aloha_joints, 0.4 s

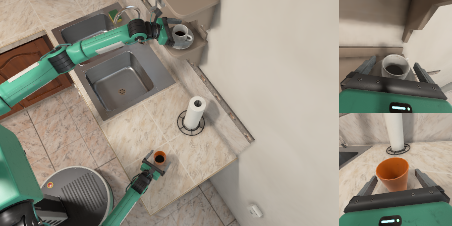R joints 8 23 -26 88 -150 15 -6, 668 -185 56, 86 39 -33, 41 -91 0, 110. L joints 86 14 -51 47 -131 42 10, 975 145 593, 91 -29 -30, -30 -95 0, 110. Torso joints 872. Camera 471 -452 1519, 25 30 -92, 84 -54 5
[1.495, 0.251, -0.888, 0.828, -2.293, 0.730, 0.175, 1.00, 0.148, 0.404, -0.449, 1.530, -2.609, 0.265, -0.108, 1.00, 0.872]

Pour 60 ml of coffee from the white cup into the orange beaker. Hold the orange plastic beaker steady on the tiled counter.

[1.458, 0.332, -0.887, 1.009, -2.337, 0.799, 0.270, 1.00, 0.066, 0.408, -0.377, 1.624, -2.563, 0.305, -0.184, 1.00, 0.873]
